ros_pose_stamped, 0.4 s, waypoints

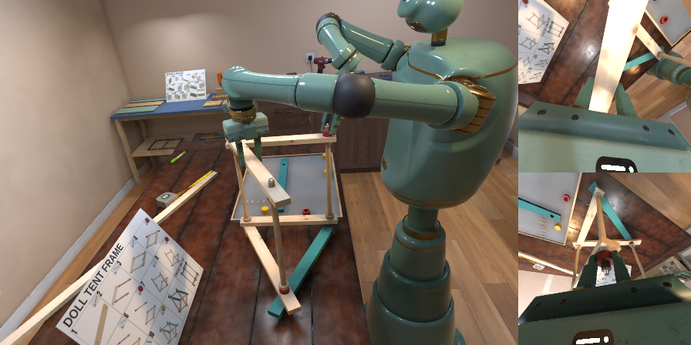R 328 57 409, 29 25 -93, -65 76 0, 27. L 549 234 408, 0 0 -100, -90 -44 0, 37. Base. Camera 378 1064 825, 16 -86 -48, -99 -12 -12
right_pose: {position: {x: 0.3277, y: 0.0570, z: 0.4089}, orientation: {x: -0.338, y: 0.921, z: 0.067, w: 0.181}}
right_gripper: {position: 0.0269}
left_pose: {position: {x: 0.5492, y: 0.2337, z: 0.4079}, orientation: {x: 0.849, y: -0.529, z: -0.002, w: 0.001}}
left_gripper: {position: 0.0367}
base: {forward: 0.0000, left: 0.0000, turn_left: 0.000}

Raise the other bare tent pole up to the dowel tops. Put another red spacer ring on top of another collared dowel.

right_pose: {position: {x: 0.3275, y: 0.0567, z: 0.4087}, orientation: {x: -0.334, y: 0.922, z: 0.066, w: 0.182}}
right_gripper: {position: 0.0399}
left_pose: {position: {x: 0.5491, y: 0.2336, z: 0.4070}, orientation: {x: 0.847, y: -0.532, z: -0.002, w: 0.000}}
left_gripper: {position: 0.0477}
base: {forward: 0.0000, left: 0.0003, turn_left: 0.000}
